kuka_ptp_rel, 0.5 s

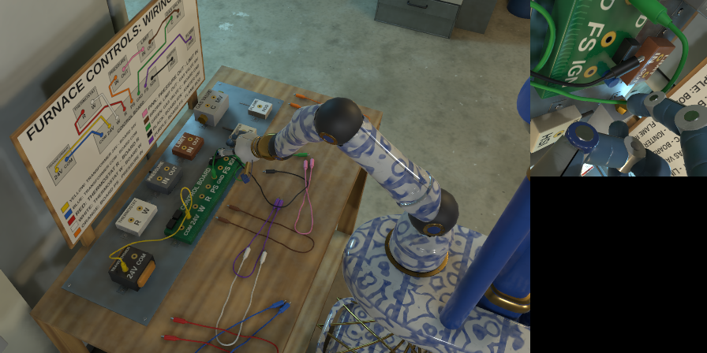R joints -15 41 -29 116 -12 -26 20, 659 -115 920, 77 -21 -60, 62 2 78, 25, tips 0 29 102, 15 8 147, -15 8 146. Torso joints 538. Base. Camera 127 798 2071, 26 -58 -77, -91 -42 1

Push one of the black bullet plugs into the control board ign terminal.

PTP_REL {A1 31.37, A2 -9.07, A3 37.42, A4 -11.27, A5 -12.79, A6 40.52, A7 3.25}
GRIP(25.6)
